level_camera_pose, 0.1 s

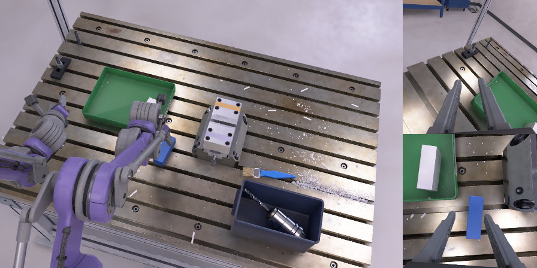R -86 1088 598, 10 96 24, 92 1 -40, 54. L -402 1019 681, -20 56 80, 76 -43 49, 32. Camera 1168, 3 87 49, 100 -4 0
R479772400510596524592501460054 L399755420480556580576457549032

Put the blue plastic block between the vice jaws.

R481773396510597523592500460054
